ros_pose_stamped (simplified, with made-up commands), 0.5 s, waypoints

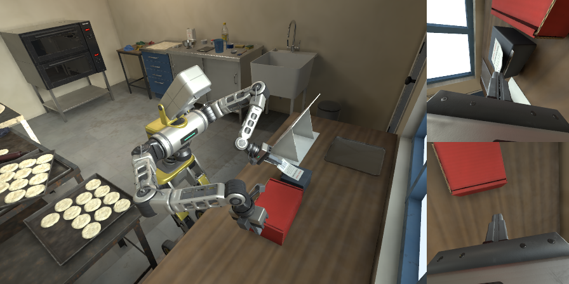R 594 -201 156, 24 22 -94, 96 5 26, 0. L 484 204 112, 80 38 -47, -50 -2 -87, 0. Base. Camera 817 -629 865, -54 61 -57, 78 61 -9
right_pose: {position: {x: 0.5940, y: -0.2006, z: 0.1555}, orientation: {x: 0.668, y: 0.725, z: 0.167, w: 0.015}}
right_gripper: {position: 0.0000}
left_pose: {position: {x: 0.4837, y: 0.2038, z: 0.1122}, orientation: {x: -0.674, y: 0.528, z: -0.231, w: 0.462}}
left_gripper: {position: 0.0003}
base: {forward: 0.0000, left: 0.0000, turn_left: 0.000}

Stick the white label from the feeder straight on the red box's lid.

right_pose: {position: {x: 0.5941, y: -0.2005, z: 0.1557}, orientation: {x: 0.668, y: 0.725, z: 0.167, w: 0.015}}
right_gripper: {position: 0.0003}
left_pose: {position: {x: 0.5032, y: 0.1234, z: 0.1822}, orientation: {x: -0.679, y: 0.524, z: -0.228, w: 0.461}}
left_gripper: {position: 0.0000}
